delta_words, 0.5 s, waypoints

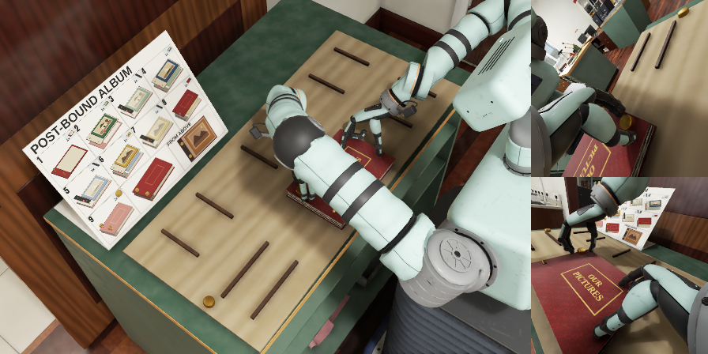R 146 1178 885, -18 82 -55, -96 -1 29, 53, tips 13 -8 104, 13 78 106, 6 36 62. L 7 1172 773, 0 100 -3, -39 2 92, 37, tips 13 -15 105, 20 -64 106, 6 -64 106. Base. Camera 1226, -5 82 57, 100 6 0

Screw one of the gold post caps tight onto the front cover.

R right 1 down 3 tipright 1 close 2t500500500i497497500m500500500 L left 1 down 1 near 2 ccw 60 open 1t500501500i500500500m500500500 B500500500
